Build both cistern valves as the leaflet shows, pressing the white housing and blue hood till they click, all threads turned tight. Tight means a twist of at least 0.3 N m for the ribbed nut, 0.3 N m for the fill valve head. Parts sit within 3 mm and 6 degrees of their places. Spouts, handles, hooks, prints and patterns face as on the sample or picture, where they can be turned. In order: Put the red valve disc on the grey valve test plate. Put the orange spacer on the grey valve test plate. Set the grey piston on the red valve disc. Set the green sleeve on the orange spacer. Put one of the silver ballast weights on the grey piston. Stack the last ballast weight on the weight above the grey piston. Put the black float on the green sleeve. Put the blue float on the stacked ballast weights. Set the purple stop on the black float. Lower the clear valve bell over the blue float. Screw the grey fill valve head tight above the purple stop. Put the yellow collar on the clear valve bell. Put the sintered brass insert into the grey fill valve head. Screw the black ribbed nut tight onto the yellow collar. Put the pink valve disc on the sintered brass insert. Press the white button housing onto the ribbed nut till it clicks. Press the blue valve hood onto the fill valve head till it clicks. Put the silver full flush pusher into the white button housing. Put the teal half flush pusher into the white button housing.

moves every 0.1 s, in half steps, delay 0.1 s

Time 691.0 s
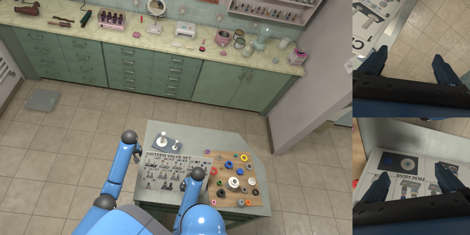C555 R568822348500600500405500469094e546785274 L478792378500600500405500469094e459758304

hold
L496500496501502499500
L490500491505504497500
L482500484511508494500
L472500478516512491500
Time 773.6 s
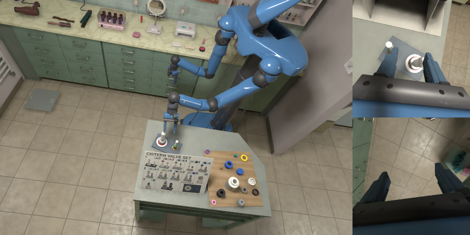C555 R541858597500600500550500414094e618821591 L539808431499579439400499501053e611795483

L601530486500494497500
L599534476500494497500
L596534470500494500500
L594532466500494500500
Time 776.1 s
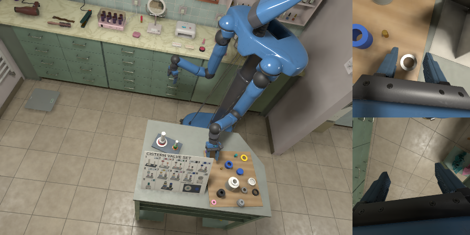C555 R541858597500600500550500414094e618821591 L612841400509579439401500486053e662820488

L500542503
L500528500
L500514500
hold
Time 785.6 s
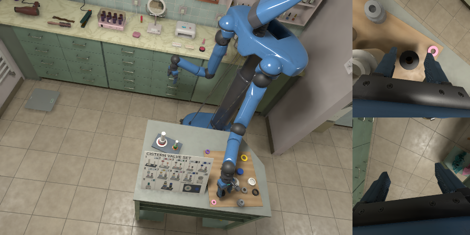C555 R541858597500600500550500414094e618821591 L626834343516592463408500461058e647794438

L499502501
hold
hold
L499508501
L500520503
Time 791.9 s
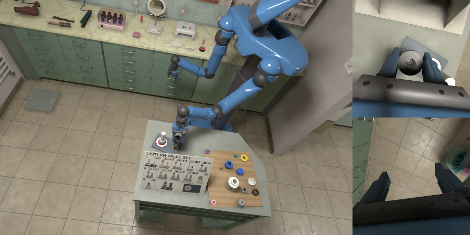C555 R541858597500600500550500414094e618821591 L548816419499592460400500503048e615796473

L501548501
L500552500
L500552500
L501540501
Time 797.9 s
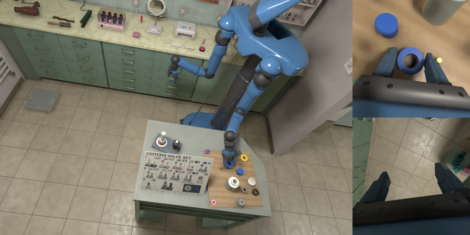C555 R541858597500600500550500414094e618821591 L646845394519578441405500469054e672821496

L500500500500500500496
hold
L500500500500500500496
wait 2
L500492500
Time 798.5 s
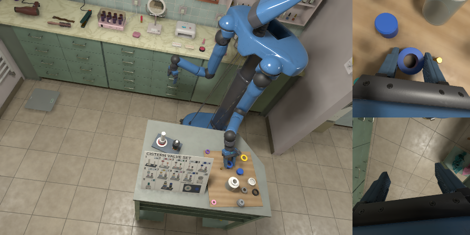C555 R541858597500600500550500414094e618821591 L646845394519578441405500469051e672821496

L499480501
L483464504
L460450512501502501500
L435446519501506501500
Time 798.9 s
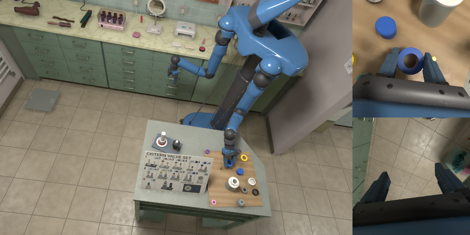C555 R541858597500600500550500414094e618821591 L639837396518579441404500471051e670821493

L415452523500508500500
L404462527501508499500
L401468530503508500500
L401468530501508501500
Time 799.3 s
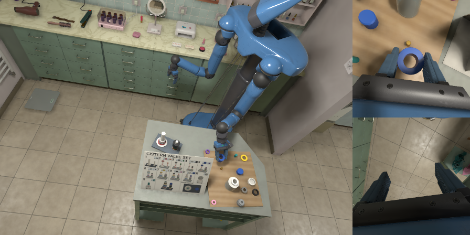C555 R541858597500600500550500414094e618821591 L618828402515579441403501476051e661820487

L400468528501508501500
L400470528500508500500
L401470530500510500500
L401468530501510501500
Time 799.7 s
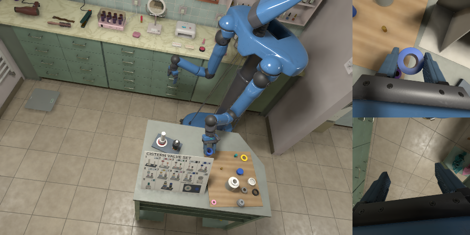C555 R541858597500600500550500414094e618821591 L596821409511579440401501483051e649817482

L400468528501508501500
L400468528500508500500
L401468530499508501500
L401468530499510501500
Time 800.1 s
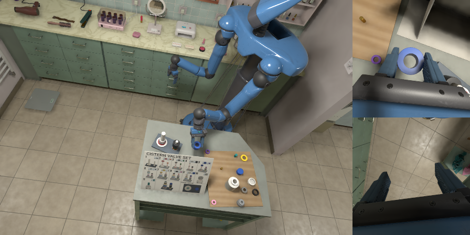C555 R541858597500600500550500414094e618821591 L576815415508579439401501488051e633810479

L400468528500510500500
L401468527501508501500
L401468530500508503500
L401470530499510501500
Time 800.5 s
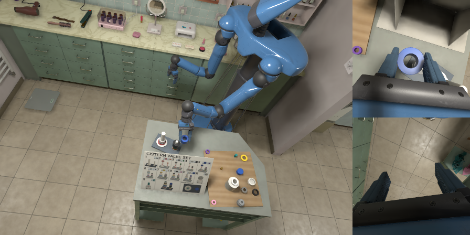C555 R541858597500600500550500414094e618821591 L551807422503579439400500495051e618801479

L400470528500510500500
L402476528500508500500
L408484528499508501500
L423498523499508501500
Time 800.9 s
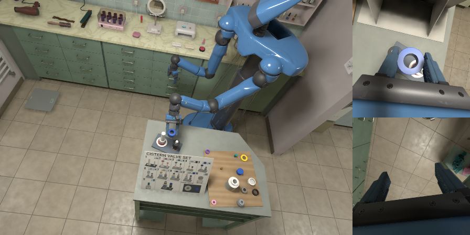C555 R541858597500600500550500414094e618821591 L530803428500578438400501501051e604788481

L448512516
L474518509
L490516502501502501500
hold
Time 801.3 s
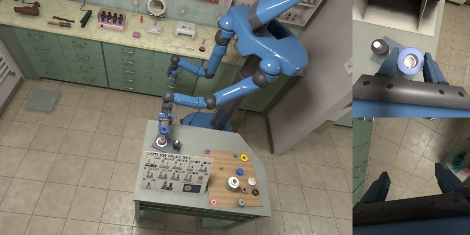C555 R541858597500600500550500414094e618821591 L525806430498579438400500503051e600783482

L501504499
hold
hold
hold
L503506500
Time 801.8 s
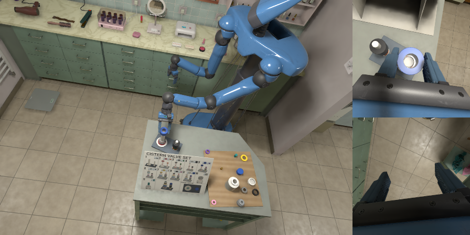C555 R541858597500600500550500414094e618821591 L525807430498579438400500503051e600784482

L503514500
L503518500
L500520500
L500532500
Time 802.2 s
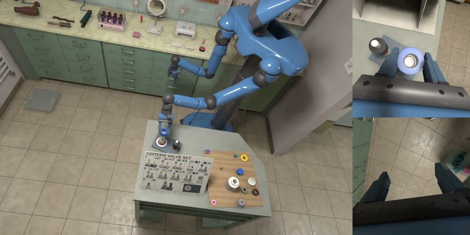C555 R541858597500600500550500414094e618821591 L525810429498579438400500503051e601785482

L500546500
L503556500
L501562501
L500560500
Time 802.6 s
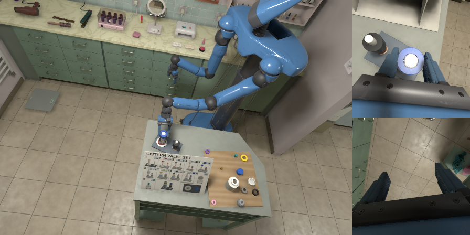C555 R541858597500600500550500414094e618821591 L525823429499579438400500503051e603787483

L500552500
L500536500
L500520500499500501511
L500508500
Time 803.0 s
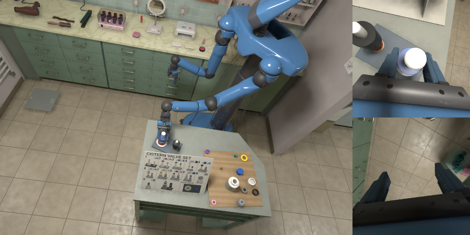C555 R541858597500600500550500414094e618821591 L525831429498578438400500503051e604788483

hold
hold
hold
hold
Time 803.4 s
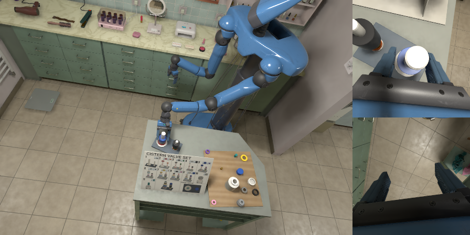C555 R541858597500600500550500414094e618821591 L525832429498578438400500503062e604789483

hold
hold
hold
L500488500
L500472500
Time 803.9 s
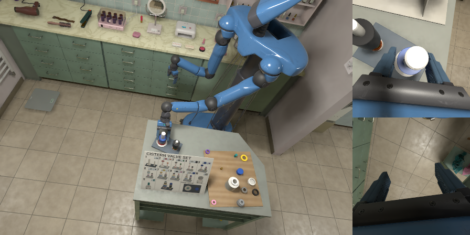C555 R541858597500600500550500414094e618821591 L525830429498578438400500503062e604789483

L500448500
L503428500
L504410501
L513408503501500499496
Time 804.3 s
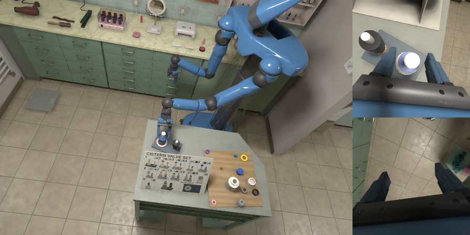C555 R541858597500600500550500414094e618821591 L526813430498578438400500503062e603787483

L543438514501496499500
L576476522500494500500
L593508524500492500500
L600524517501490499496
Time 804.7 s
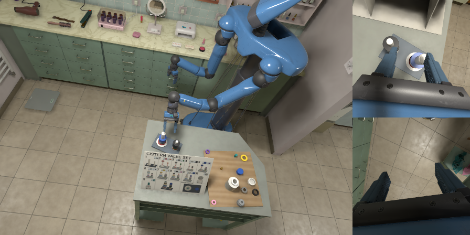C555 R541858597500600500550500414094e618821591 L542809434500579439400499499053e611796485

L599534506501490499500
L599536494500490500496
L598536486500490497500
L598536480500490497496
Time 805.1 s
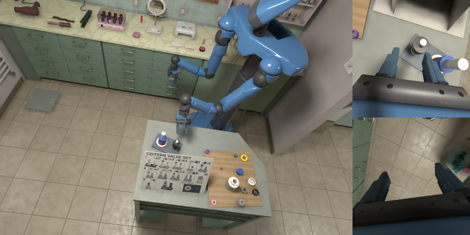C555 R541858597500600500550500414094e618821591 L561815433504579439400500493049e626808486

L596534476500490500500
L596532473500490500497
L596532470500492497500
L595532469500492497500
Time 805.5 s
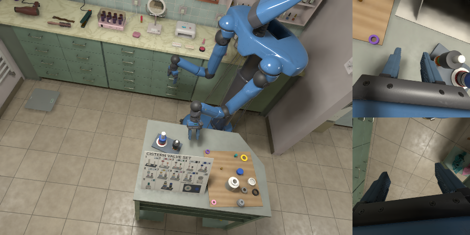C555 R541858597500600500550500414094e618821591 L585823426509579440401500486042e643816487

L592532469500490500500
L589534469500490500500
L582534471499492499500
L571532475499494499500
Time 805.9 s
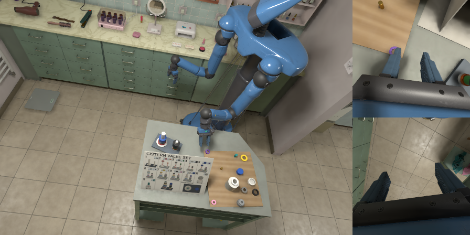C555 R541858597500600500550500414094e618821591 L604831420513579440402500479042e657820490

L551528481
L532524488500498500500
L515516495
L506510500
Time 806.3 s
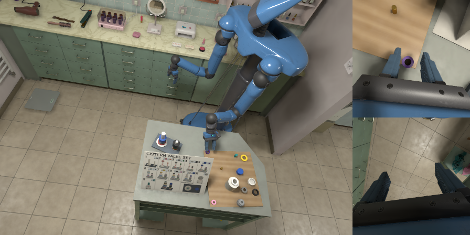C555 R541858597500600500550500414094e618821591 L610835418513579440402500478042e664821492

L500504500
hold
hold
L499510501500498500500
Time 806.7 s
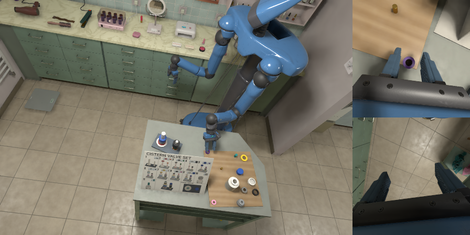C555 R541858597500600500550500414094e618821591 L610836418513579440402500478042e664821492

L499524501
L499540501
L499548501499500499500
L499542501
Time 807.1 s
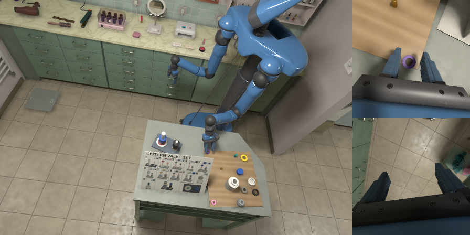C555 R541858597500600500550500414094e618821591 L610844418514579440403500477042e666821494

L500526500
L500512500
hold
hold
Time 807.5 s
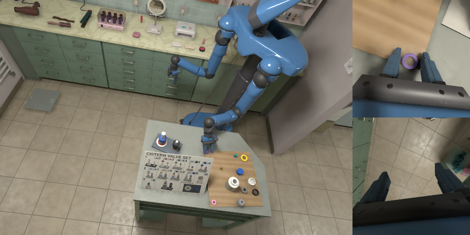C555 R541858597500600500550500414094e618821591 L609848418514579440403500477042e667821494

L500500500500500500460
L500500500500500500460
L500498500500500500460
hold
L500500500500500500490
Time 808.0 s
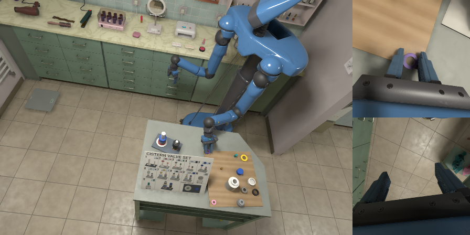C555 R541858597500600500550500414094e618821591 L609848418514579440403501477031e667821494

L500500500500500500490
L500498500500500500490
L500486500
L496472499
L477456501
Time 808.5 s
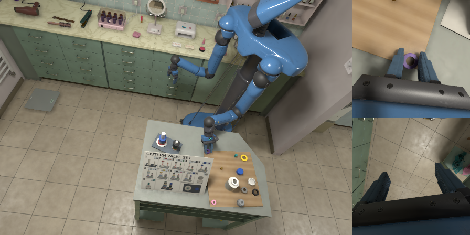C555 R541858597500600500550500414094e618821591 L608843418514579440403501477031e666821494

L455442503500504500500
L432438501500506500500
L416442501500506500500
L408446504500508500500
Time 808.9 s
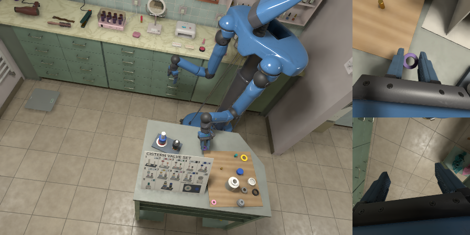C555 R541858597500600500550500414094e618821591 L595832418512579439402500481031e652819487

L405450504501508501500
L407450503501508501500
L407450503500508500500
L405452504499508501500
